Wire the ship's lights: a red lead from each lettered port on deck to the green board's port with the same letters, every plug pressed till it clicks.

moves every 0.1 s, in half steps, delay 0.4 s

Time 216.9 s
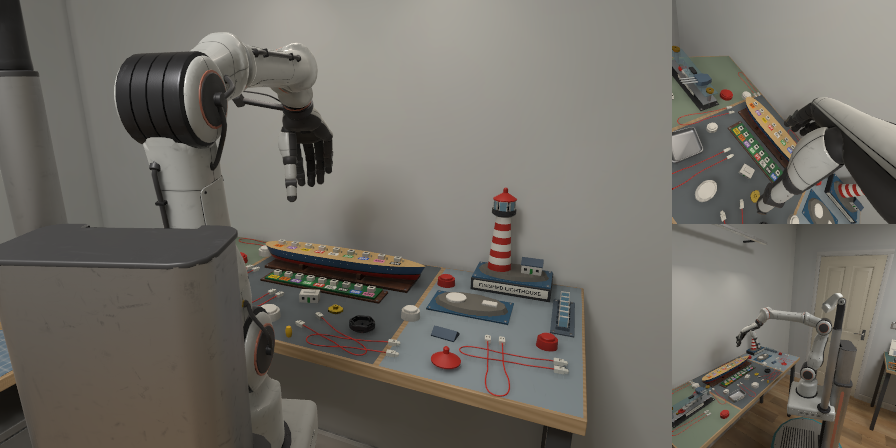C517 R475557521499600499511501599137t521485675i530648677m506649678r482650673l460647646e454502388

hold
R500496498
R500484498e500486500
R502470500e500470500
R502458500e500460500
R500452500e500460502
R500450498e500460500
R502456498e500460500
R502460500e500460500
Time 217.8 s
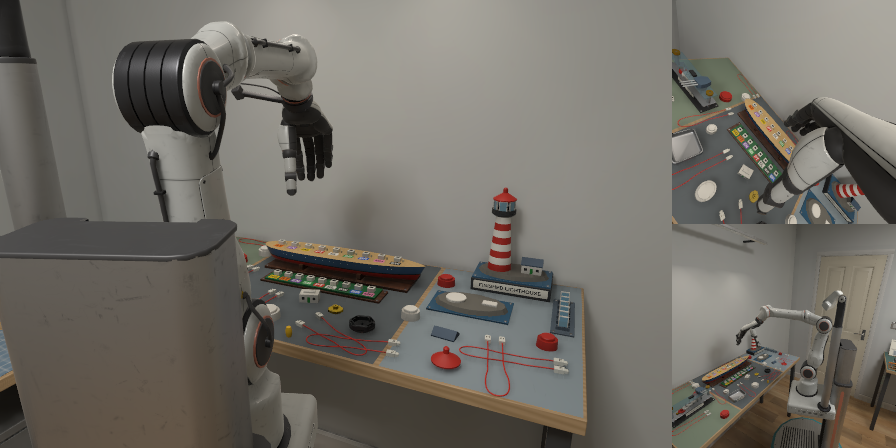C517 R475553521499600499511501599137t521485675i530648677m506649678r482650673l460647646e454499388

R500460500e500460500
R500462500e500460500
R500458498e500458500
R500458498e500458500
R502458500e500460500
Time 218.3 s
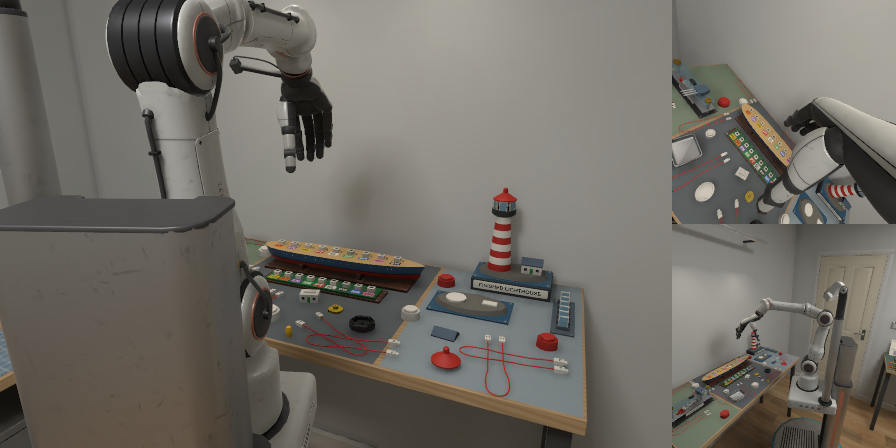C517 R476540521499600499511501599137t521485675i530648677m506649678r482650673l460647646e454488388

R502462500e500460500
R500466498e500460498
R500472498e500460498
Re500476500
R502496500
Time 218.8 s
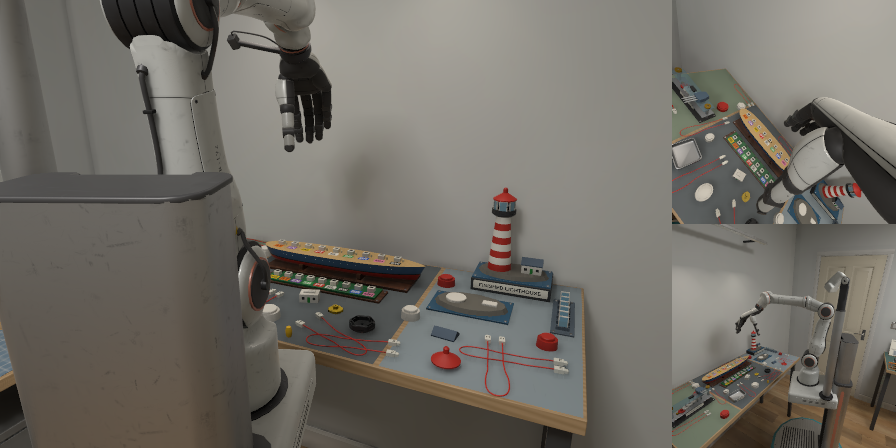C517 R475529521499600499511501599137t521485675i530648677m506649678r482650673l460647646e454477388

hold
hold
hold
hold
Ri499500500m500496500
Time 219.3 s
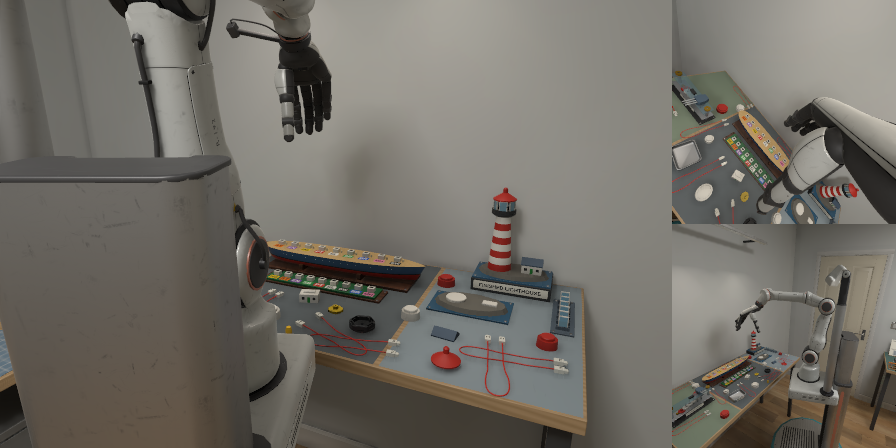C517 R475525521499600499511501599137t521485675i530648677m506649678r482650673l460647646e454469388

Ri497500500m500472496r500482502l500495503
Ri494500500m501433475r500445491l503462510
Ri493500499m503424442r502415453l509421491
Rm503450438r504433429l510419449
Rm502483459r502473441l505455435
Rm500499486r501496474l500492457
Rm500500495l499503485
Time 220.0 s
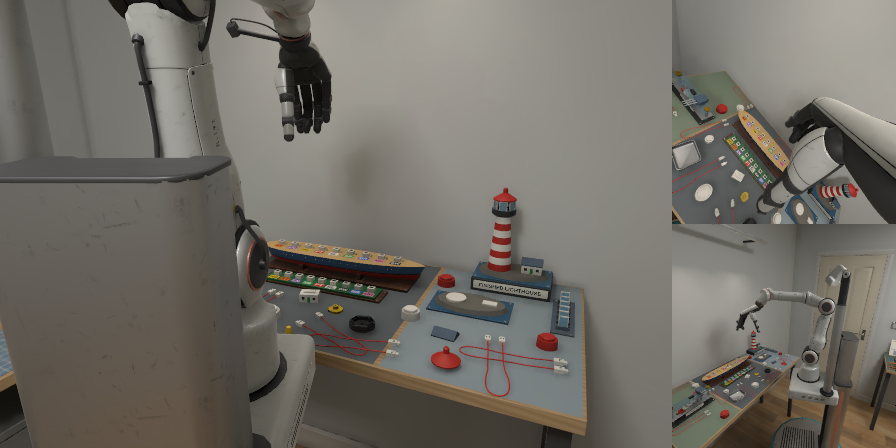C517 R475525521499600499511501599115t521484675i525648677m506594661r482605668l462619655e454469388

Rt500501500i500501500r501500494l501501493
R504510500496506502500t500506501i500495500
R508526499492512507500t500511501i500490500r500500496
R514542499491522511500t500515501i500488500
R518550499489534513500t500513501i500489500
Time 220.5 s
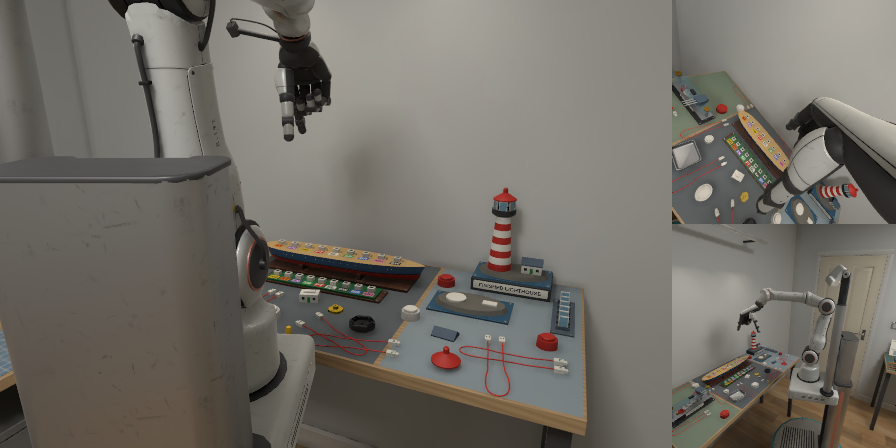C517 R475524521499600499511501599098t521484675i522643678m508562607r485557599l469556589e454469388

R520556498485546515500t500512500i500488500
R520560498485554517500t500511500i500489500
R522564498487556515500t500510500i500489500
R522564496487558513500t500510500i500488494
R520566494489560511500t500509499i500488488
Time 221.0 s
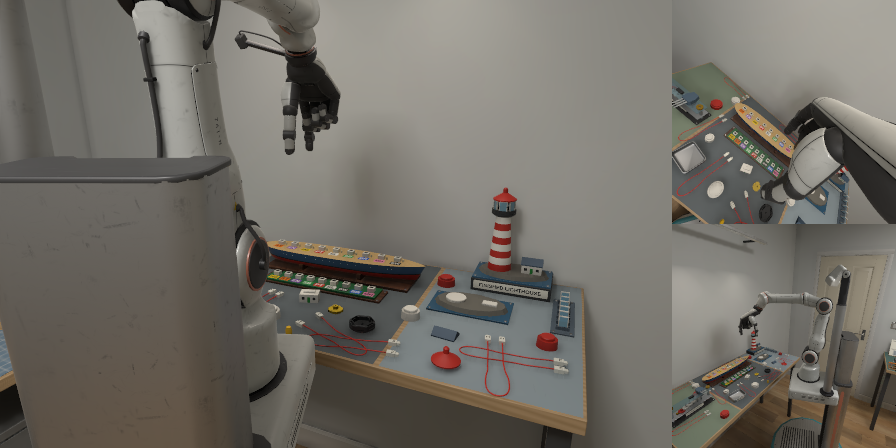C517 R478534521489599492532511594071t522502677i522627678m509562606r486557594l470555585e455469391

R520566494490560507500t500509495i502489480
R518564495490558503500t500509489i502490485
R518566495492560501500t501509483i502490492
R518570495494562496500t500505489i501490499
R516570495496560494500t501505490i501488500
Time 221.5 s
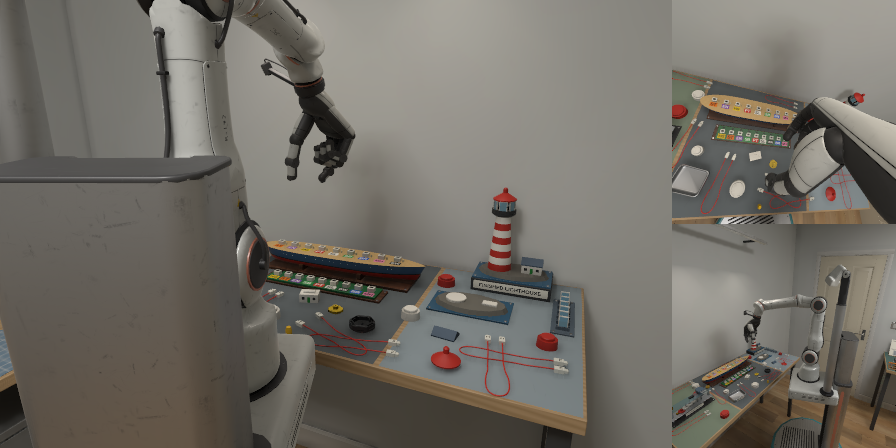C517 R483552520470595492574529561044t522519676i522606668m509562606r486557594l470555585e457468400

R516570495497560490500t501509494i500495500
R516572495499560486500t502510496i501494500
R514572497503556484500t501509499
R514576497505554482500t500507500
R514576495506554477500t500506499i500499499
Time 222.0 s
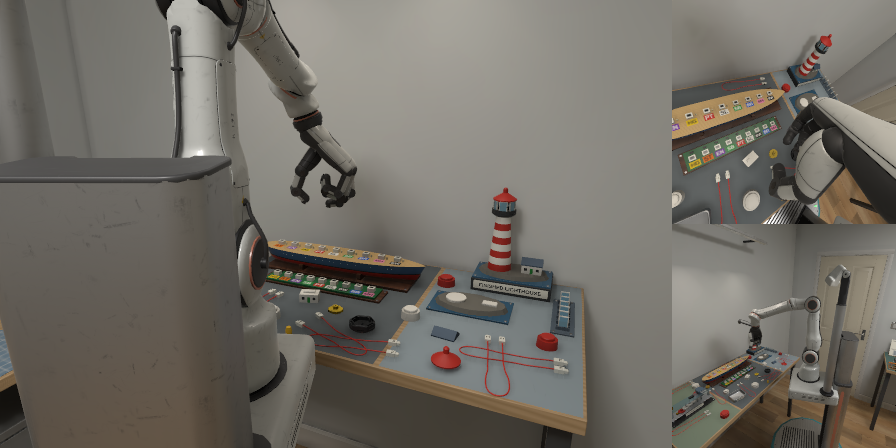C517 R487571519470595505595530509023t523532657i525589657m509562606r486557594l470555585e459468409

R514578495508552473500t501505497i501493496m500500498r500500498l500500498
R512574497510542473500t501500500i499500500m500501500r500501500l501500500
R512566497510534477500t500503501m500500501r500500501
R512554497507526483500t501508498i501495498m500500499r500500499l500500499
R510542499503516490500t500502500i500501500m500500499r500500499l500500499
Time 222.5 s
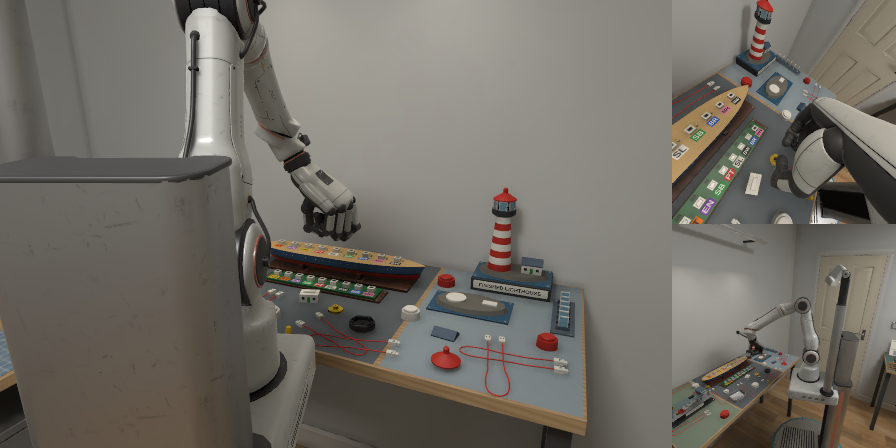C517 R493592518494598519590513459007t524545654i526585657m509562605r486557594l470555585e459471425

R508526497502508494500t499500501m500500501r500500501l500500501
Rr500500501
R500498498500500500500m500500501
hold
hold
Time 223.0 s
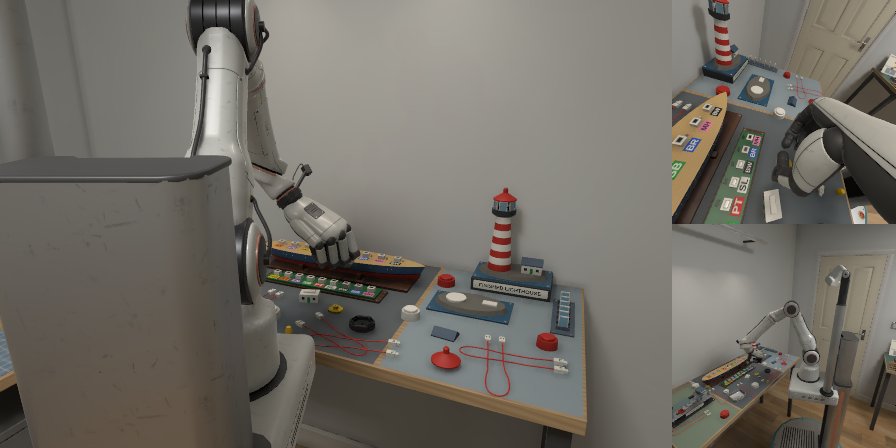C517 R497608518516596523578501438001t525550653i526582656m509562604r486557593l470555584e458477443

hold
hold
R502496496
hold
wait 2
B500502500
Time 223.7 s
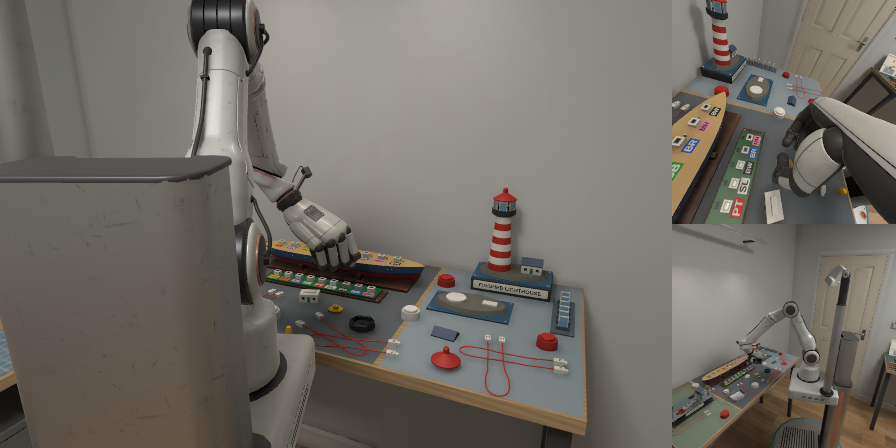C517 R497609518517596523578501437003t524549655i526585656m509562606r486557594l470555585e457478444

B503510500
B507523500
B510537500
B512548501
B514554501
B515556501
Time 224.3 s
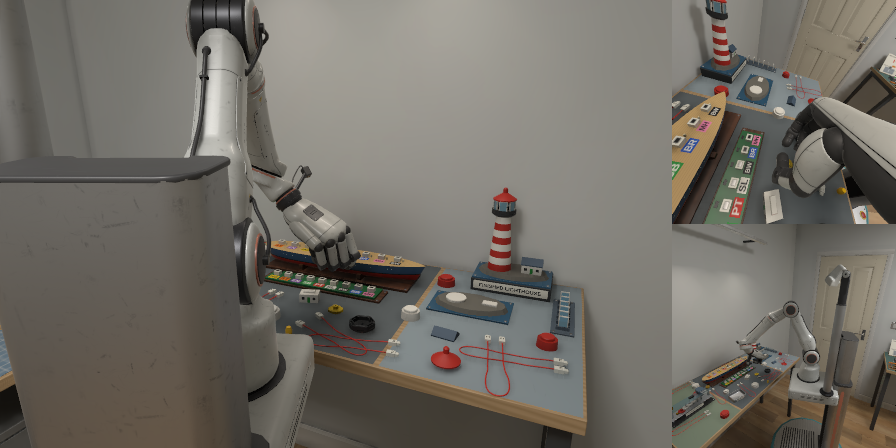C517 R496608518517596523578501437003t524549655i526585656m509562606r486557594l470555585e456478444

B515553500
B513547500
B510536500
B506523501
B502509501
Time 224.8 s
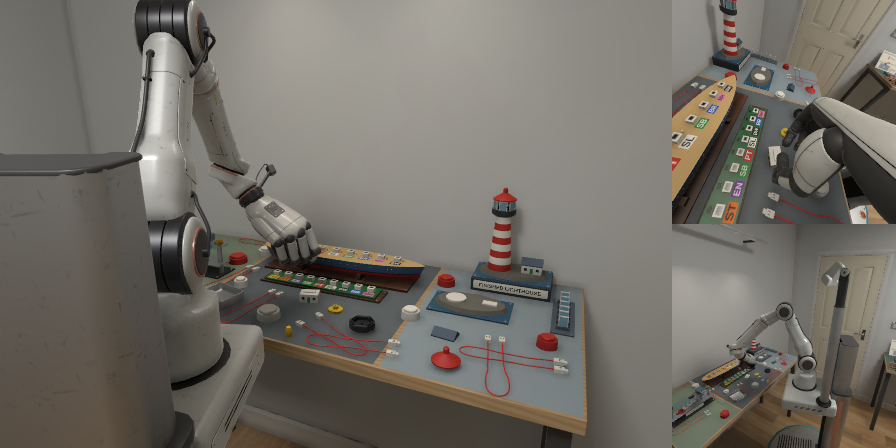C517 R470608528517596523578501437003t524549655i526585656m509562606r486557594l470555585e431478454

hold
hold
hold
hold
hold
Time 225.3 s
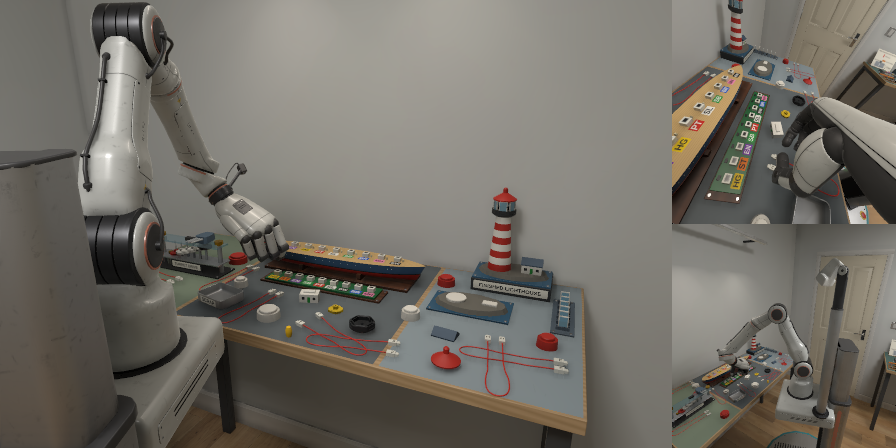C517 R453608535517596522578501437003t524549655i526585656m509562606r486557594l470555585e414478461

hold
hold
R497506488
R492514477
R492514475
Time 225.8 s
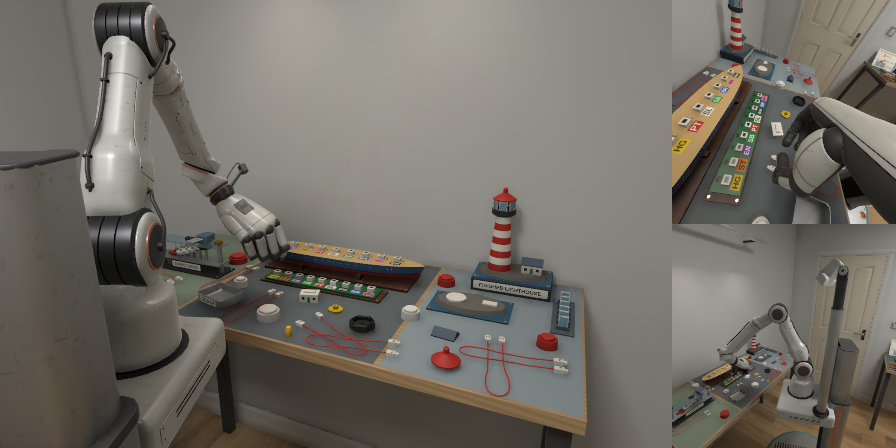C517 R454608535517596523578501438003t524549655i526585656m509562606r486557594l470555585e415478461

R494510480
R497504488
hold
hold
hold
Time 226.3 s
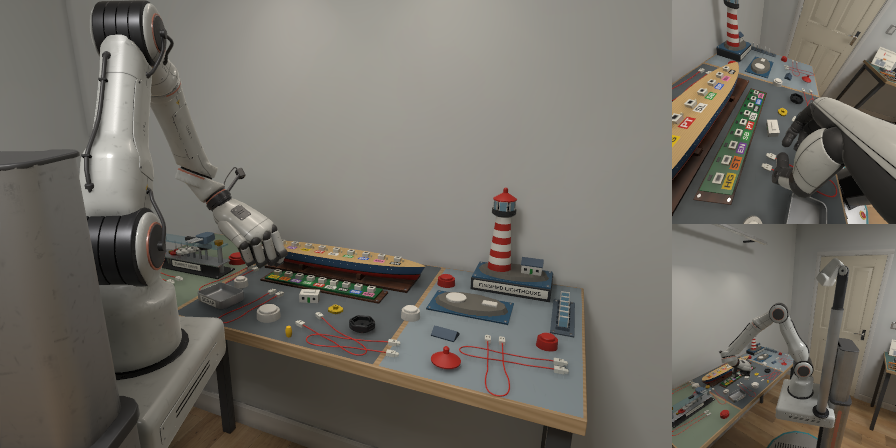C517 R453611531517596523578501438003t524549655i526585656m509562606r486557594l470555585e414478460

R496516500498502500500
R492532501
R490546501
R488554501498498500500
R488558501
R488554501
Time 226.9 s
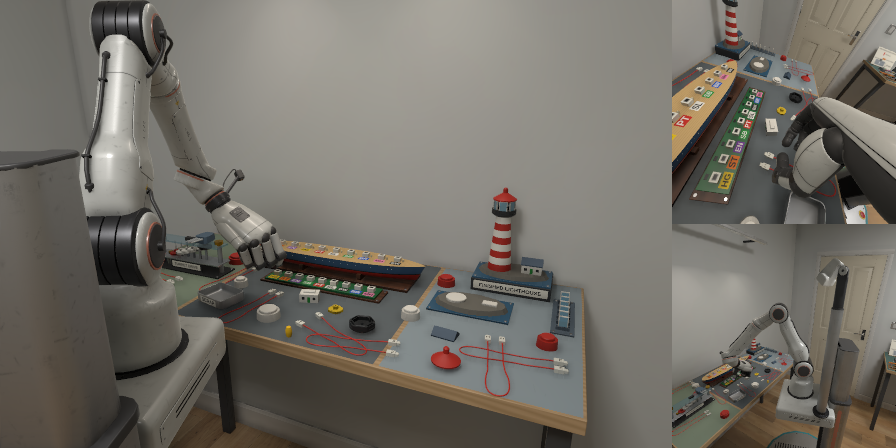C517 R452613530517596522578501437003t524549655i526585656m509562606r486557594l470555585e414478461

R494542500500500500500
R500528502
R504514506
R509506507
R513500511
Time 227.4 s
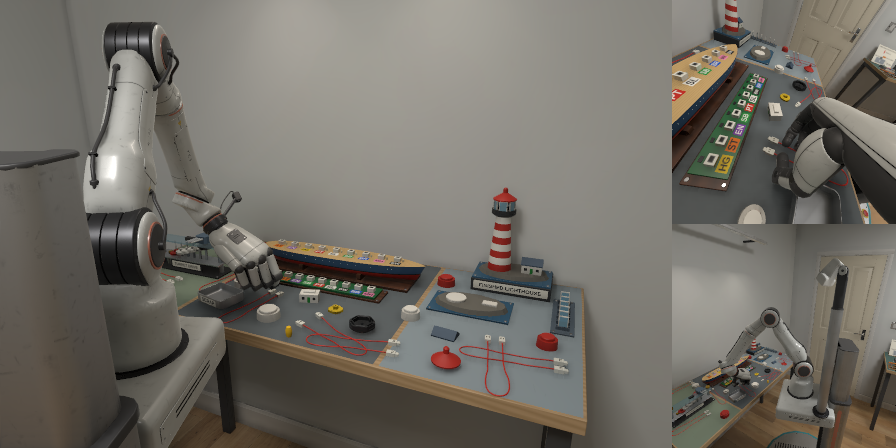C517 R449627531517596520578499437003t524549655i526585656m509562606r486557594l470555585e412485472

R513500513
R511502513
R509502509
R506502504
R504502500
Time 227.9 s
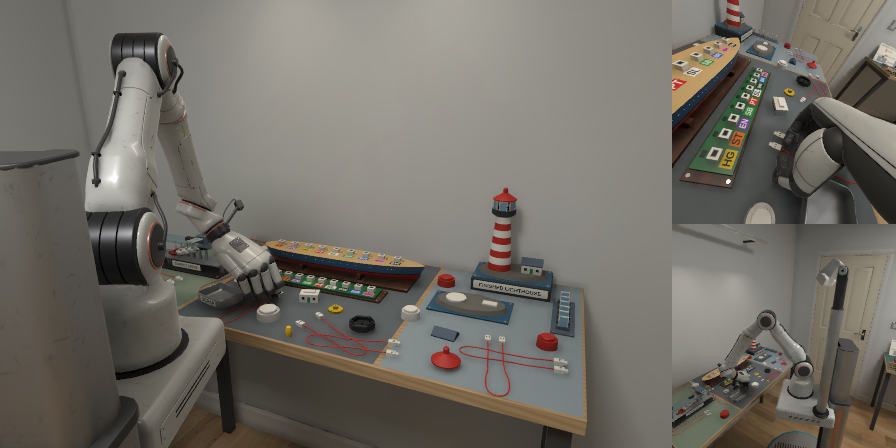C517 R450632533517596520578499437003t524549655i526585656m509562606r486557594l470555585e412488476

hold
Ri499502502
hold
hold
hold
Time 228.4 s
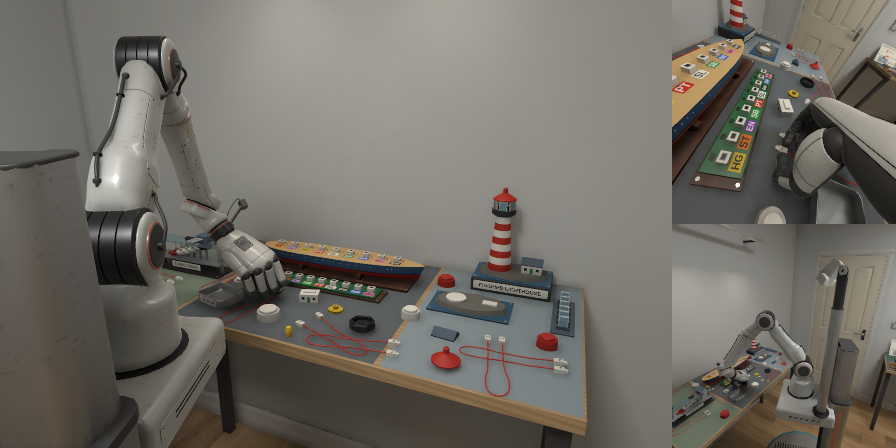C517 R452632536518596520578499437003t524549655i526584656m509562606r486557594l470555585e413489477

hold
hold
hold
R500502498t500506500i500495500
Ri501494500
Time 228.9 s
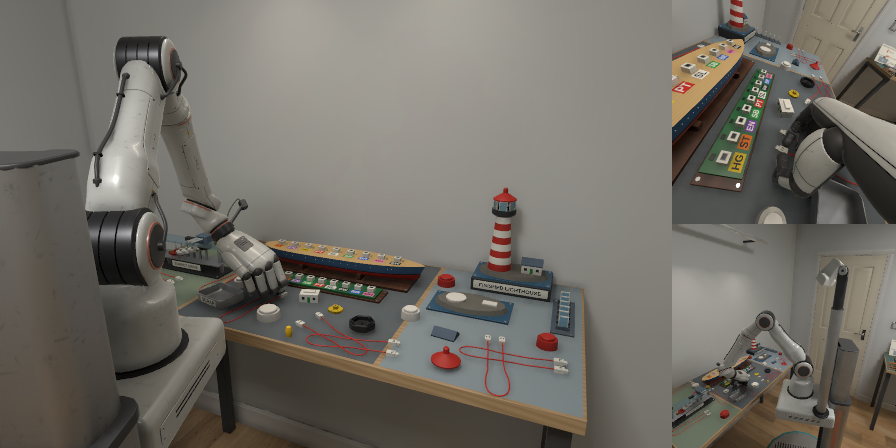C517 R452633536518596520578499437003t524549655i525585657m509562606r486557594l470555585e413489477

Ri501494500
Rt500499499i500499499
R502502498t501502498i501497498m500500498r500500498l501500498
Rm500500496r500500496l501500496
Rt500504499i500497499m500500495r500500496
Rm500500495r500500496l501500496
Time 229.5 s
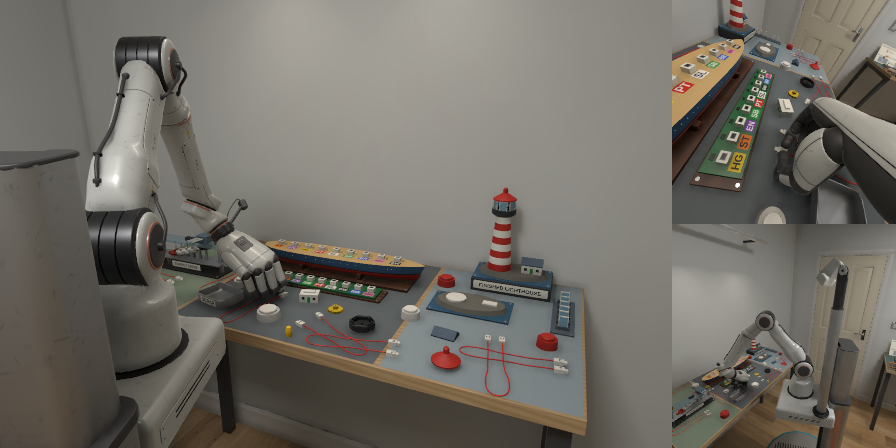C517 R452632535518596520578499437000t524553655i526581658m509562605r486557594l470555585e413489477

Rt500504498m500500495r500501496l500501497
Rt501504498i501496498m500500496r500501496l500501497
Rt501505498m500500496r500501496l500501497
Rt501506497i501495497m500500496r500501496l501501497
Ri501494497m500500496r500501496l501501497
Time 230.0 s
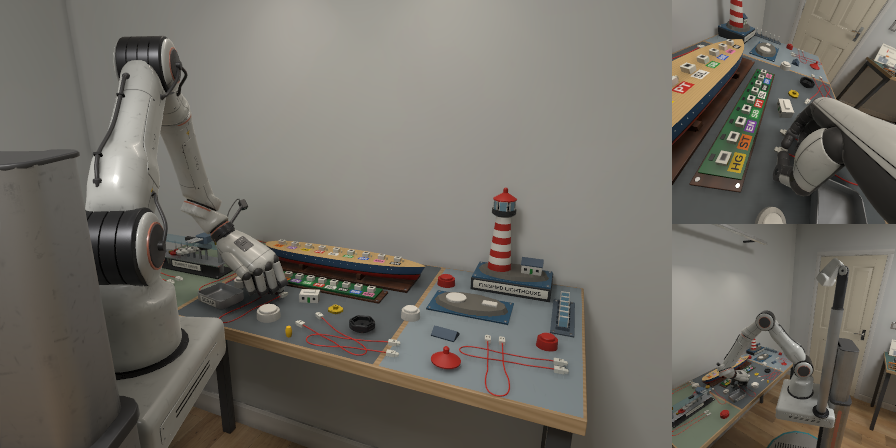C517 R452633536518596520578499437000t524553655i526580657m509562599r486557589l470556580e413489477

R500496498m500501496l500501497
R500486498r499501497
R500472498t501505498i501495498m500502498r499502498l500501498
R502460498t501503499i500497499m500501499l500501499
R502466498m500500502r500501501l501500501
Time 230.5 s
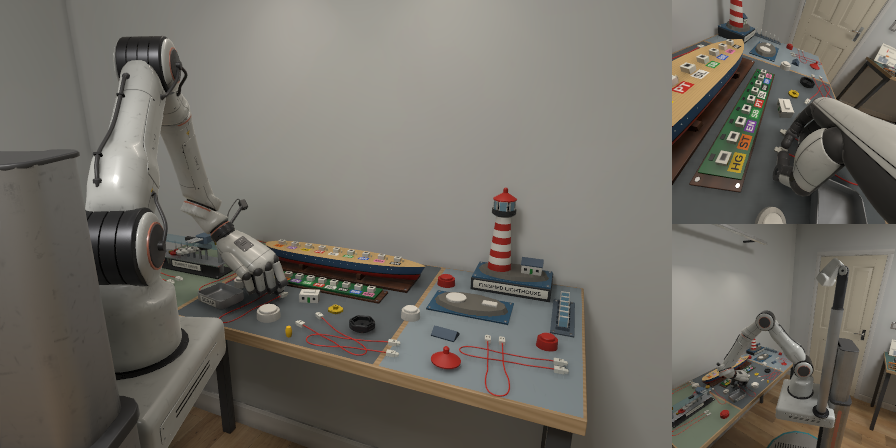C517 R452633535518596520578499437000t524553654i526580657m509562592r486558583l470558575e413489477

R502482498m500499503r500500502l501499502
R500496498m500499503r500500502l501499502
Rm500499502r500500502l500499502
Rm500500502
hold
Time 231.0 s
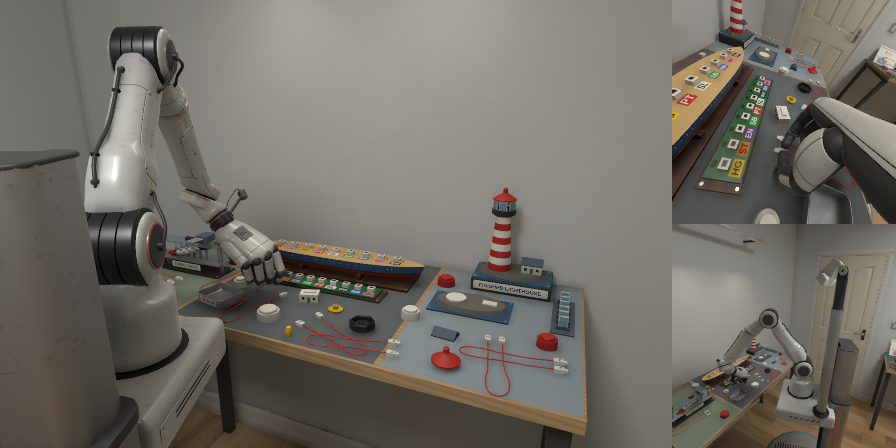C517 R452625535517596521578499437000t525553655i526580657m509563591r486560581l469559574e413486473

R502502498l501500501
R502520498
R500536498
R500534500
R500522500
hold
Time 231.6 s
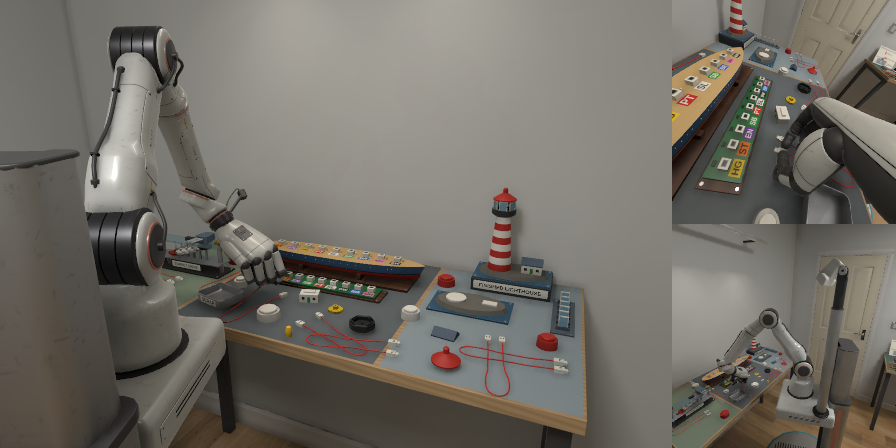C517 R452626535517596520578499437000t525553655i526580657m509563594r486560584l469557576e413486473

R500502496
hold
Rt500504498i501496498m500500499r500500499l500501499
R502502498t500505498m500500497r499501497l500501498
Rt500503499i500497499m500500498r500500498
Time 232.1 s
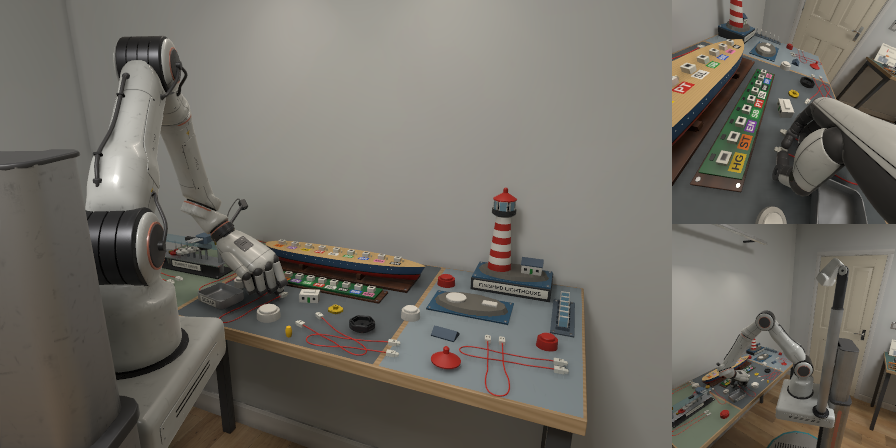C517 R452632536518596520578499437000t525553655i526580657m509563594r486560584l470557576e413489477

R502502498504500506500t500501500i500499500m500500501r500500501l500499501
R502502498507500508500t500499500i500501500
R502502496t501498500i500502500
Rt500497500i499503500
Rt500497500i499504501
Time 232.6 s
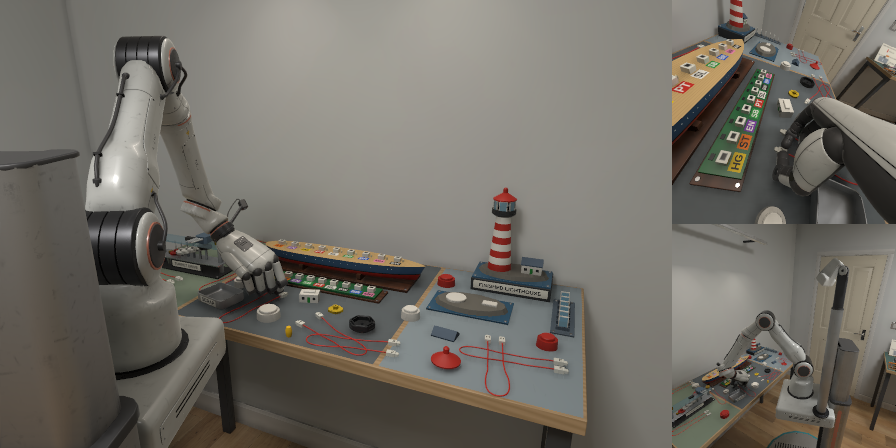C517 R452633535518596520578499437000t525553655i526580657m509563592r486560582l469558575e413489477

Rt500497500i499506501
Ri499506501
Ri499505501
hold
hold
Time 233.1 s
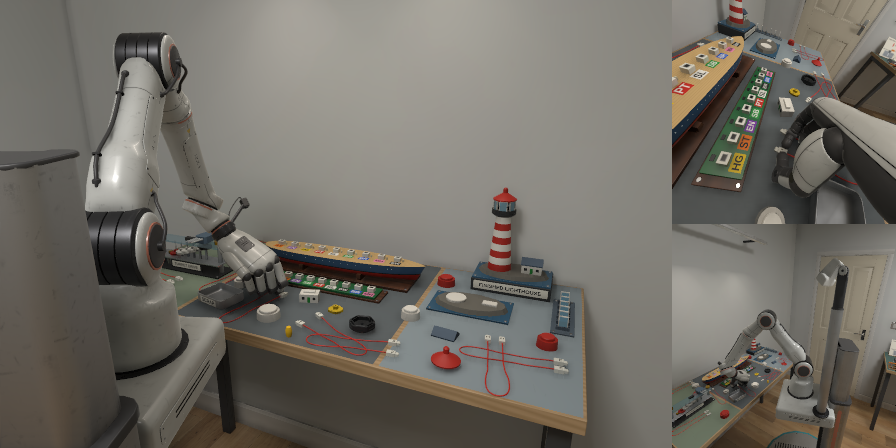C517 R452632536515596523578503437001t525549655i526581656m509563594r486560584l469557576e414488476

hold
Ri500502502
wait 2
Ri499501501
hold
Ri499500501
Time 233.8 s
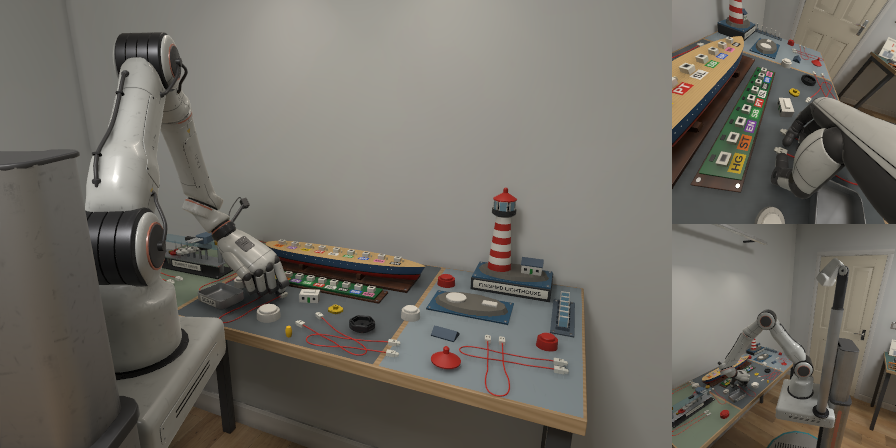C517 R452632536515596523578503437006t525547655i525586656m509563594r486560584l469557576e414488476

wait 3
R500492496
R500480494i499500500
R497468490i500500499m500499503r500499502l501500502
R495466488m500499507r500497505l500500504
R495478492i500500499m500500508r500497505
Rm500500503r500498505l500500502
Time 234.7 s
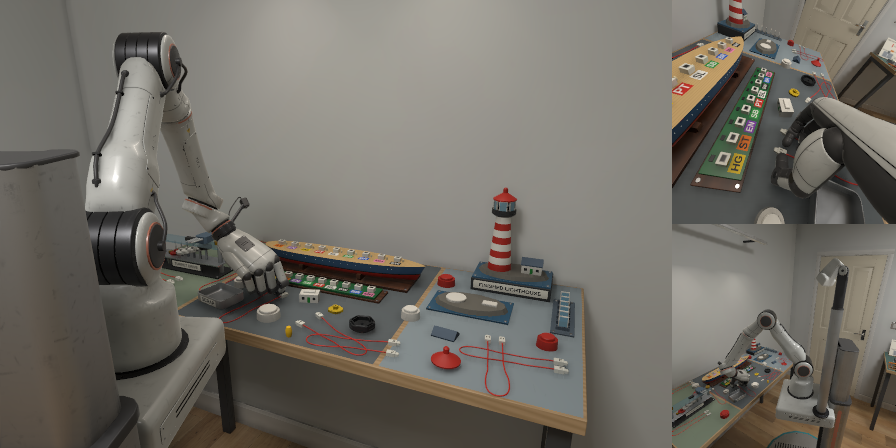C517 R452632535515596523578503437006t525547655i525586658m509563594r486560584l469557576e414488475

Rt499500500m499500503r500500503l501500502
Ri500499500m499500503r500500503l501500502
R500500498r500500503l501500502
R496512496498498498500m500500503r500501502l500499502
R492524497498494496500r500501501
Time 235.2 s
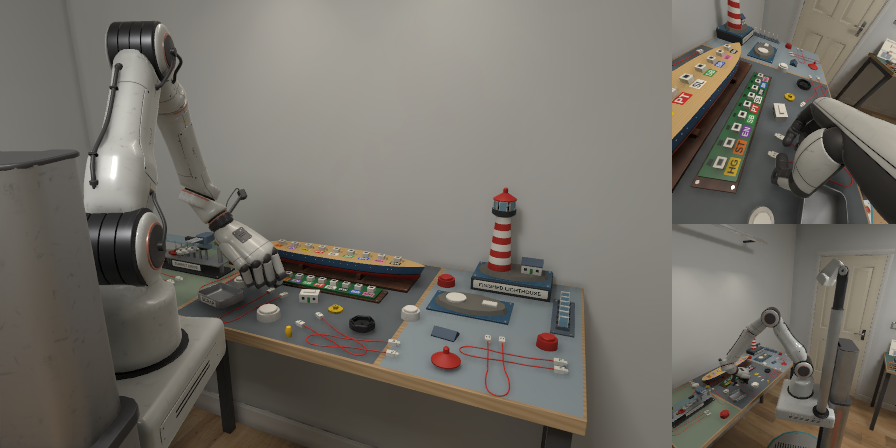C517 R451626534514596523578503437006t525547655i525586657m509562601r486556590l469557580e414484470

R492526497498494494500l500499501
R494520496l501499501
R498512500500498498500
R504504504
R507500508
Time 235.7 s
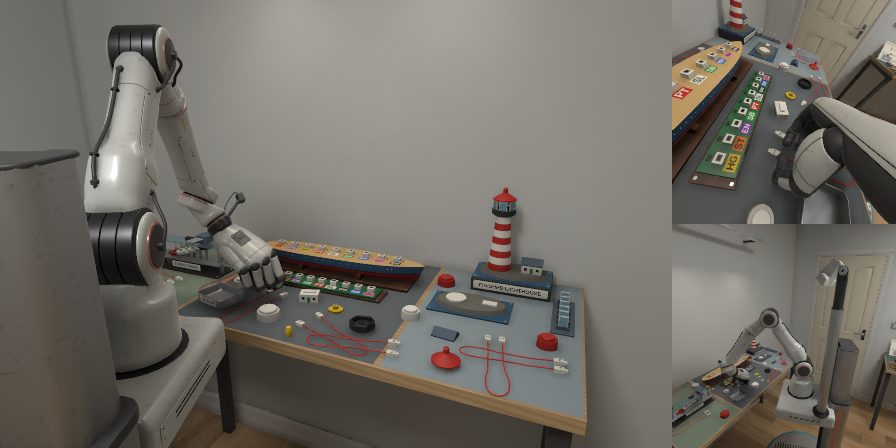C517 R450629534515596522579501439005t524548655i525586657m509561605r486557594l469556583e413486473

R509500509
R509502509
R507502508
R504502502
hold
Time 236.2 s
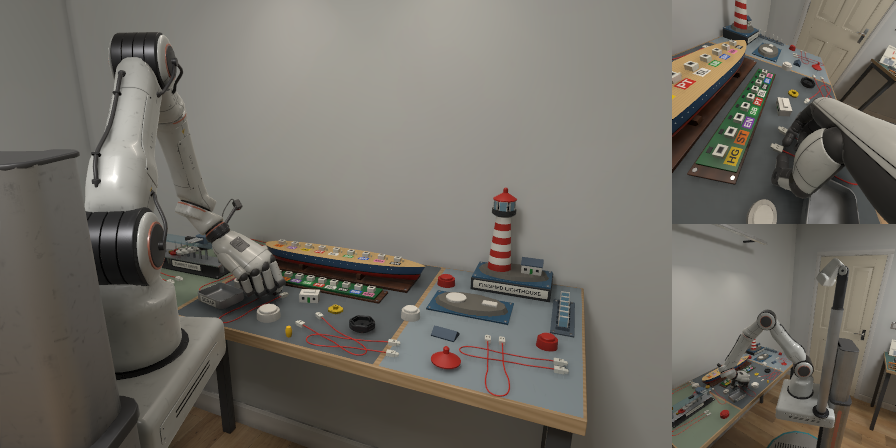C517 R450632535517596522580499440005t524548655i525586657m509561605r486557594l470555584e412488476

hold
hold
hold
hold
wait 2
Rt500502500i500498500
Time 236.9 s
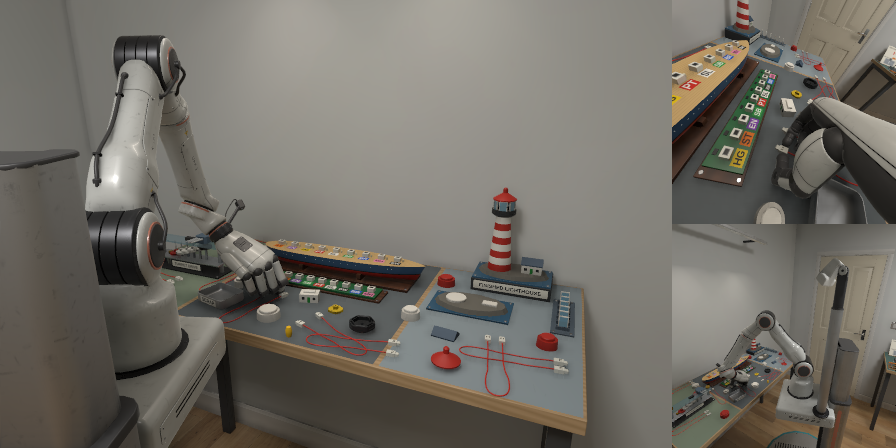C517 R451633536517596522580499440005t524548655i525586657m509561605r486557594l470555584e413489477

Rt500505500i500495500
hold
Rt500504500i500495500
Rt500503500i501495500
Rt500500499i500498499m500501500
Rt501502498i501497497m500501497r500500497l500501498
Rm500500495r500500496l501500496
Rt501504498i501496498r500500496l501501496
Ri500496499m500500495r500500496l501501496
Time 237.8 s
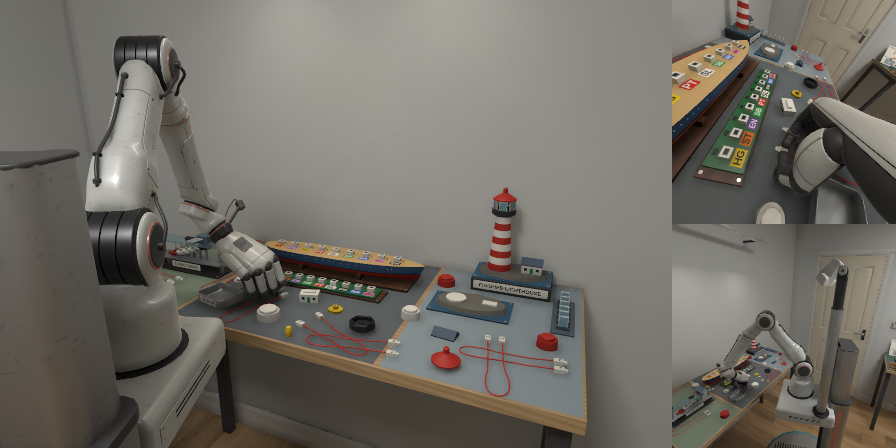C517 R451633536517596522580499440000t524552655i526581658m509561605r486557594l470555584e413489477

Rt500504498m500500496r500500496l500501497
Rt500505498i500495498m500500496r500501496l500501497
R502494498t500506498i501495498m500500496r500501496l500501497
R502484498m500500496r499501496l500501497
R500470498t501505498m500500496r499501496l500501497
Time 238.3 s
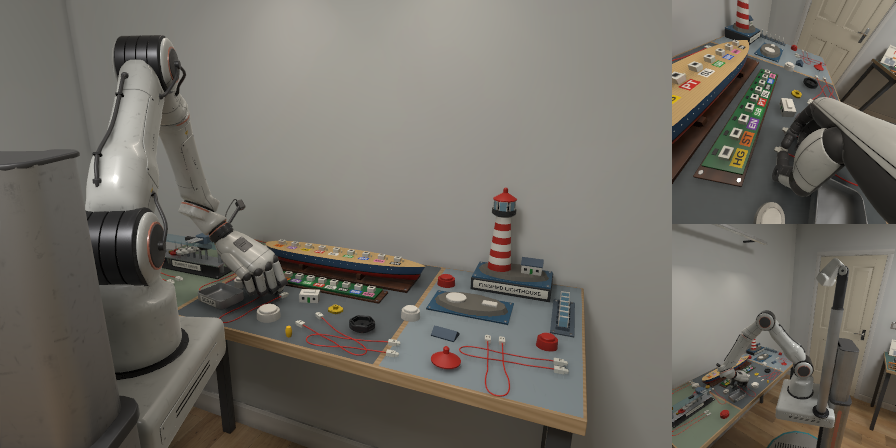C517 R451633536517596522580499440000t525552654i526580656m509562600r486557589l470557580e413489477

R500460498t501503499i501497499m500501497
R500468498i500497499m500501499r500502499
Rm500501501r500501501l501499501
R502498498i500497498
hold
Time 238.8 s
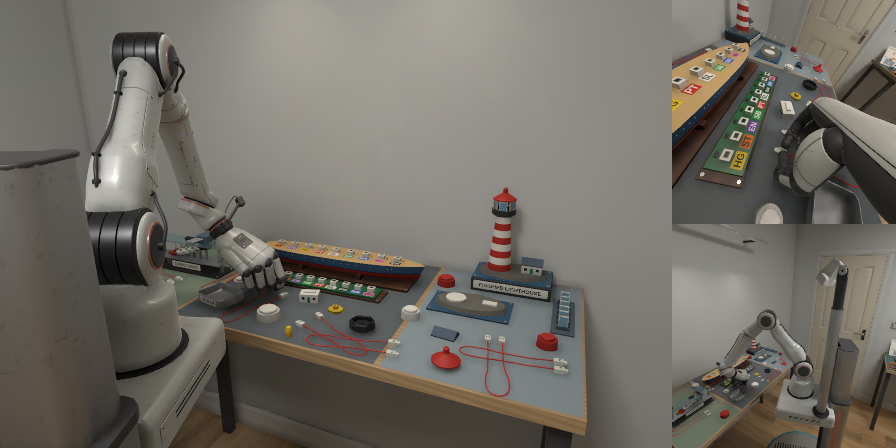C517 R451629536517596522580499440000t524552655i526580657m509562593r486558582l469558574e413487475

R500500498
R500516498
R500534500
R502536500
R502526498
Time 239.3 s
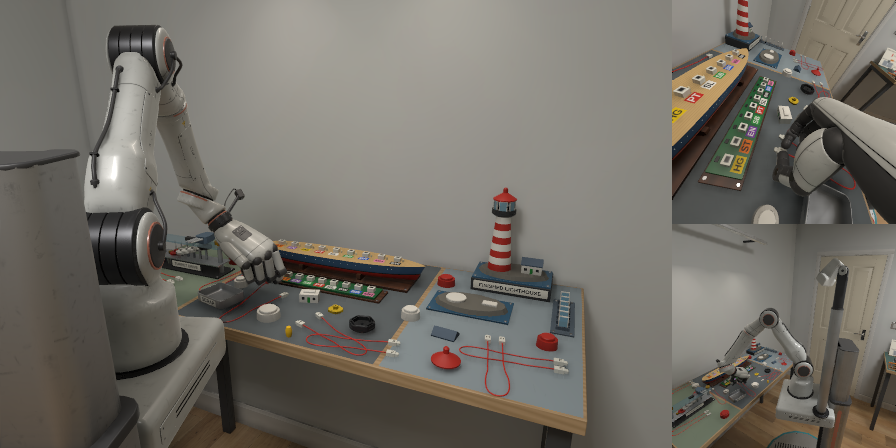C517 R451625536517596522580499440000t524552655i526580657m509563592r486559582l470558575e413485472

R500510498i501496498
R500502498t500504498m500500499r500501499l500501500
Rt500505498m500500498r500501498l500501499
Ri500495498m500501498l500501498
Rt501506497i501494497m500501498r499501498
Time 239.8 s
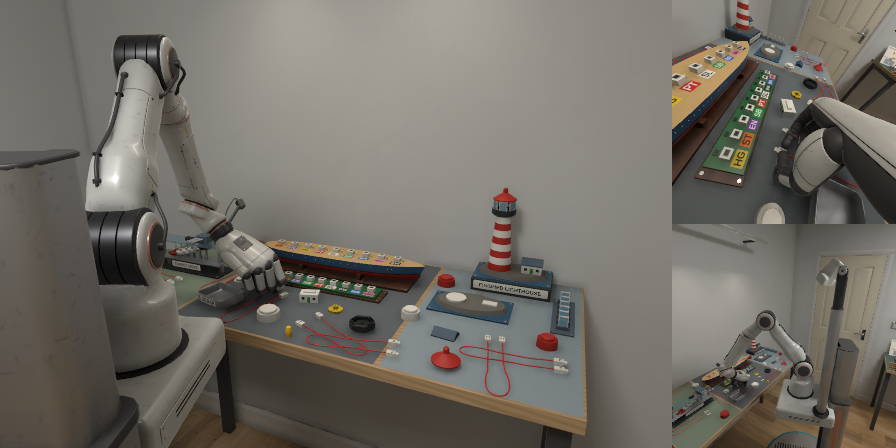C517 R451633536517596522580499440000t525552655i526580657m509563592r486559582l470558575e413489477

Rt501505498i501495498
R502500498502500504500t500502499i500498499m500499500r500501500
R502500498505500508500t499500500i500501500m500499501r501500501l500500501
R502500496504500506500t500499500
Rt500498500i500502500
